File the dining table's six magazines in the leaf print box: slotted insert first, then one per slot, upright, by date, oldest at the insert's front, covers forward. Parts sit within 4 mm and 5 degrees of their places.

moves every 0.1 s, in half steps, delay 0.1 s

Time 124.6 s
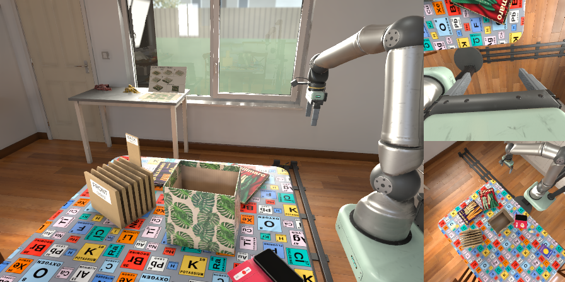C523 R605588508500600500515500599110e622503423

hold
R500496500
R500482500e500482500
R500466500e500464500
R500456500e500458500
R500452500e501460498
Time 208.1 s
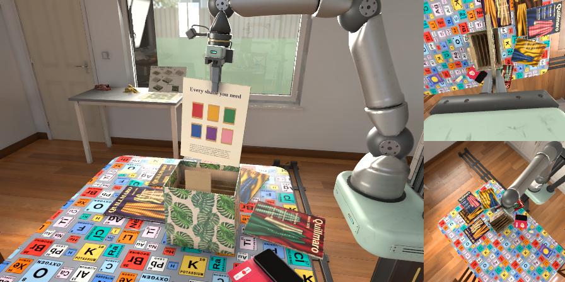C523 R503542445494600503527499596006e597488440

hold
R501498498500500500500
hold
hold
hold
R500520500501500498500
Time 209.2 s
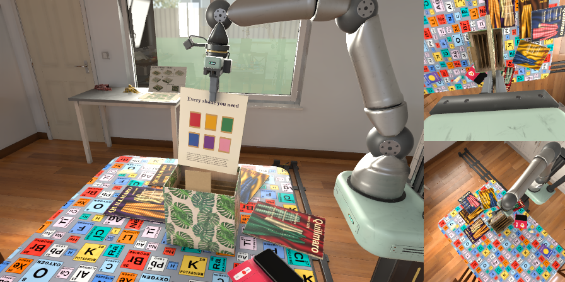C523 R501550443493600502522500598006e595489441

R486542504498500493500
R478550505498500490500
R479550504499500492500
R486548504499500494500
R493556502
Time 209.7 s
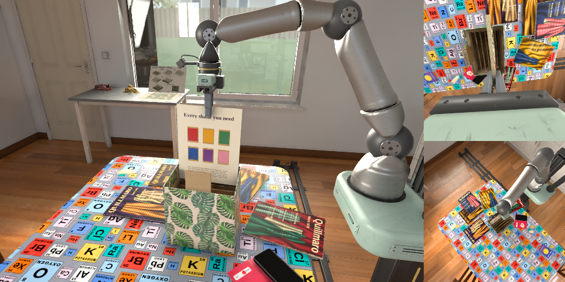C523 R497563444500600500522500598006e587493444

R496568502498500499500e482516516
R497578500e480516518
R500586500
R501592498
R501592498
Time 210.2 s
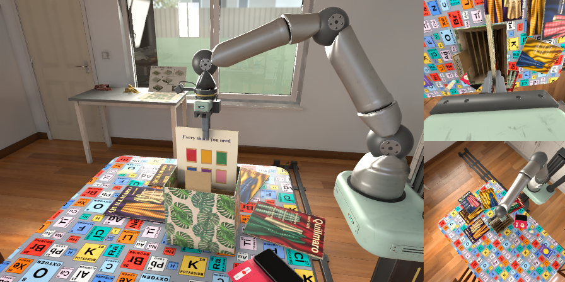C523 R496583444501600499522500598006e581498447

R500584500
R502572501
R502554501
R501534498
R501514498
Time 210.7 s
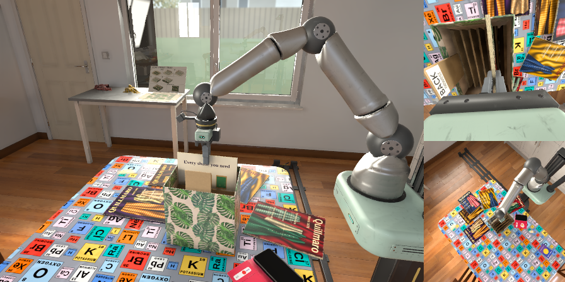C523 R496605444501600500522500598006e574503449

R500504500501500498510
R500500500501500498507
hold
hold
hold
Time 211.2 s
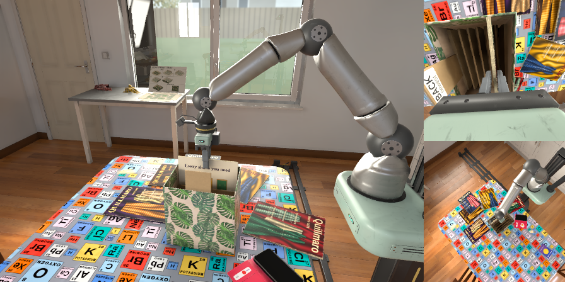C523 R496608444502600500522499598013e573504449

hold
R500480500
R500460500
R500448500
R500446500
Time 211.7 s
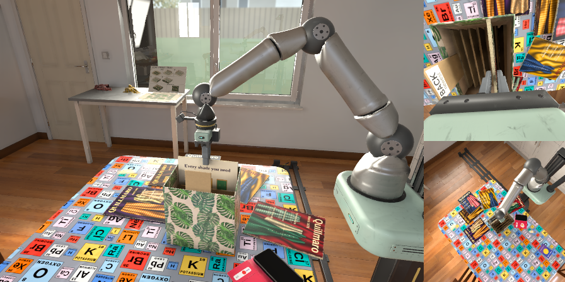C523 R496603444502600500522499598013e575503449

R499450502
R500458500
R500478500e509496505
R500492500
hold
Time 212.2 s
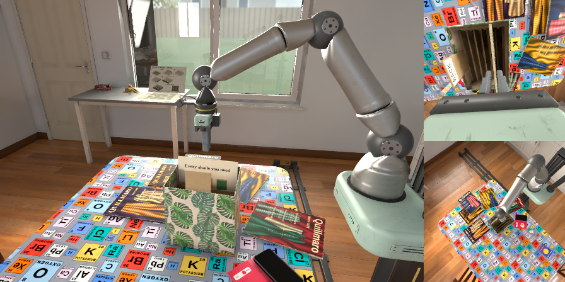C523 R496591444502600500522499598013e579500448

hold
B500499500
B500492500
B500479500
B500465500
B500454500
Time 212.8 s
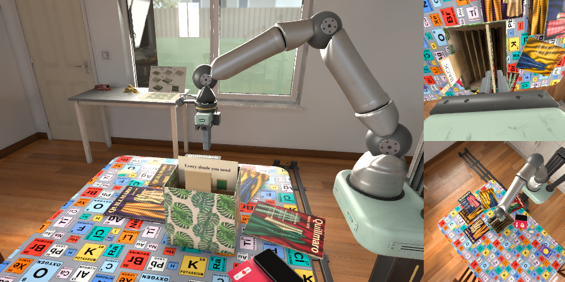C523 R496591448502600500522499598013e579500452

B500446500
B500442500
B500442500
B500446499
B500454499
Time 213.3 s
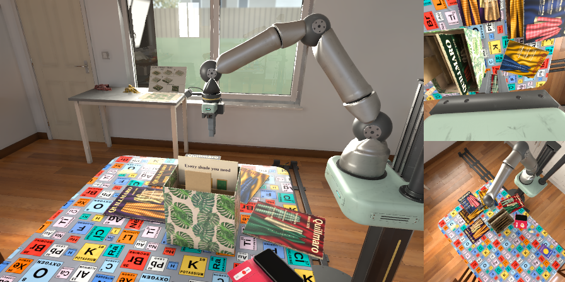C523 R501591478502600500522500598013e584500481

B500465500
B500478500
B500491500
hold
hold
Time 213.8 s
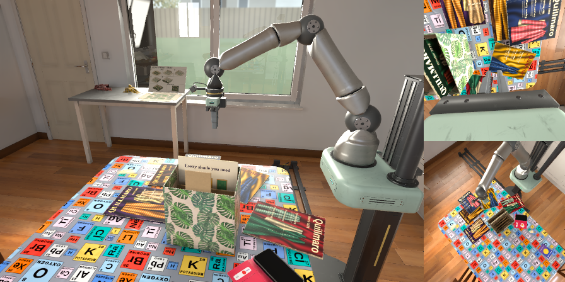C523 R504591495502600500522500598013e587500499

hold
hold
hold
R525510482506494502500
R554522462513488503500
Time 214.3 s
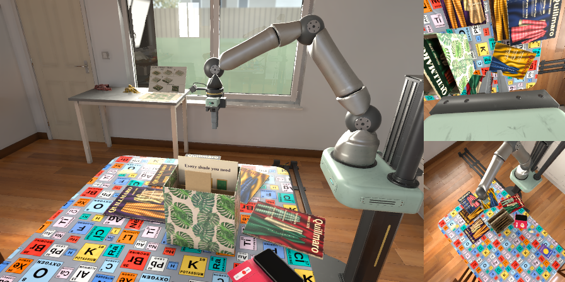C523 R504592494502600501521499598013e587500498

R573530449517486504500
R580538444522484505500
R582542441522482505500
R579542435520482504500
R573546436520482504500
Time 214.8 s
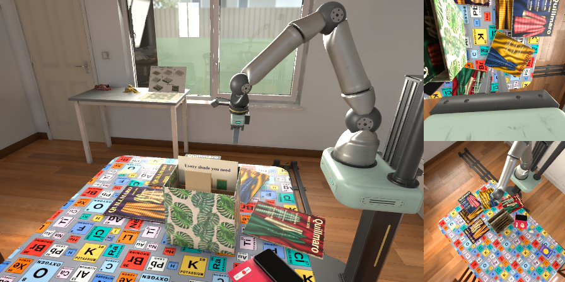C523 R525602479496598519506481598013e597491486

R570548433522482505523
R568550432522482505500
R566552432522482505522
R563554433523482506500e470516445
R563554430523482506500
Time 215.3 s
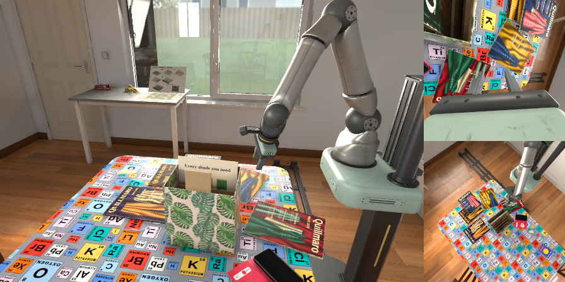C523 R544616460486591538491461591046e598489471

R563552430523482506500
R563552430525482507500
R563552430525482507500
R564550431524480509500
R569550435524480509500
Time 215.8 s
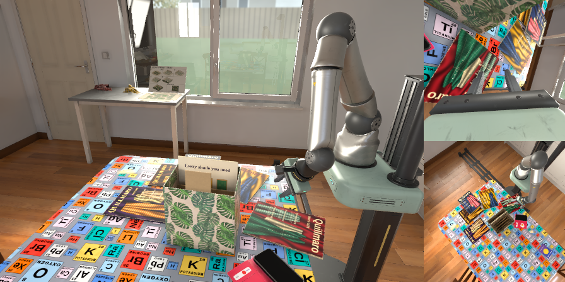C523 R562630440471579555479439576046e587500448

R572550437524480509500
R575550443522478508500
R580550446522476508500e521584388
R582552453522476508500e533590393
R584554463519476508500e548592397
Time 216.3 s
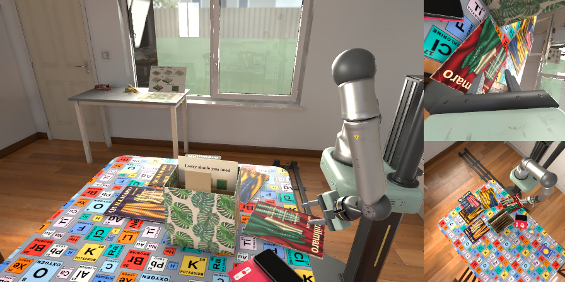C523 R583645424452562562471422555046e588522415

R586556474519474508500
R581558483519472505500
R567552490516476503500
R552540496512482502500
R528522500506490502500
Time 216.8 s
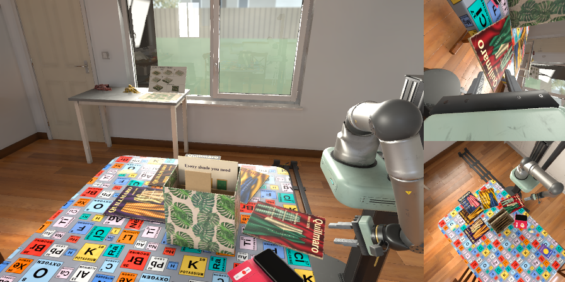C523 R604659418434548558465412532046e605547390

hold
hold
hold
hold
hold
R498500499
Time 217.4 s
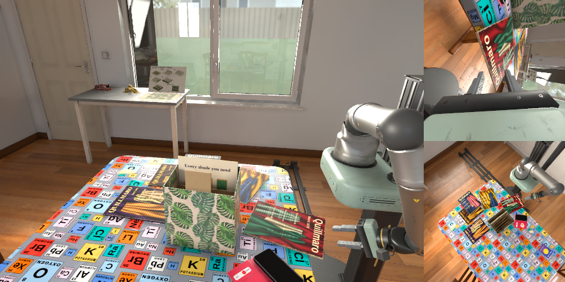C523 R606661418432546557465411530046e609551387

R500500497
hold
hold
hold
R496508502508498509500
R495516503518498520500
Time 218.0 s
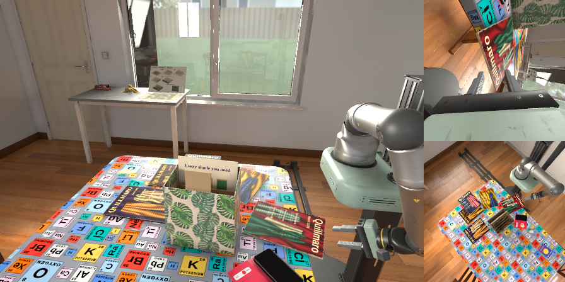C523 R606661418432546557465411530046e609551387

R495522503524500527500
R492524504527500533497e536600478
R492526504527500533500e534602484
R489524507524500530500
R478518518516500521500
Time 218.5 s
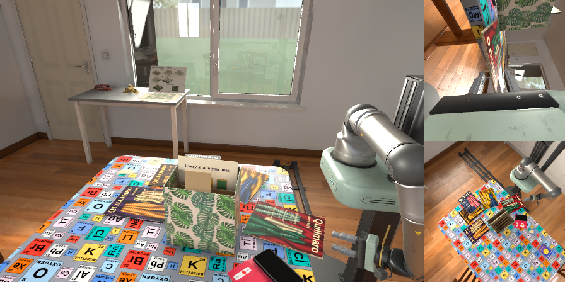C523 R604667419424514564489401509043e618574382

R466512529510500510495
R461506532
R463504529
R478502518
R492500506500500500462
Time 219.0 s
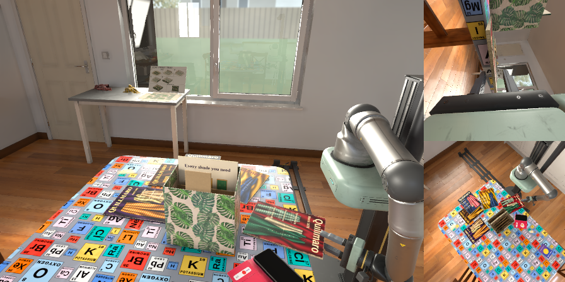C523 R596670426424500565500400500038e617583382

hold
hold
hold
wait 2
R503488500
R504474498
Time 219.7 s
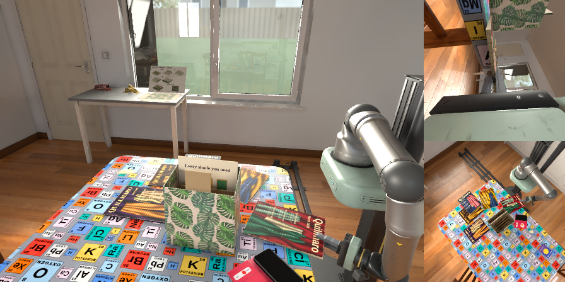C523 R595670427424500565500400500006e617583382

R505460497
R507452495
R506458487496510505500
R502468478489520507500e472460508
R498468467482530509500
